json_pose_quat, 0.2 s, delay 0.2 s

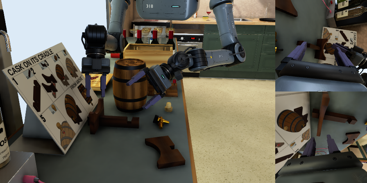R 684 -100 135, 42 15 -90, -50 86 -10, 40. L 614 33 121, 71 -55 -44, 9 -55 83, 94. Base. Camera 1430 290 464, -89 -28 -36, -30 95 0
{"right": {"position": [0.684, -0.100, 0.135], "rotation": [0.227, -0.266, 0.937, 0.013], "gripper": 0.040}, "left": {"position": [0.614, 0.033, 0.121], "rotation": [0.419, 0.821, 0.220, 0.320], "gripper": 0.094}, "base": [0.000, 0.000, 0.000]}

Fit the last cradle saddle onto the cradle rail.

{"right": {"position": [0.687, -0.094, 0.146], "rotation": [0.238, -0.396, 0.887, -0.006]}, "left": {"position": [0.626, 0.046, 0.102], "rotation": [0.293, 0.869, 0.240, 0.318]}}
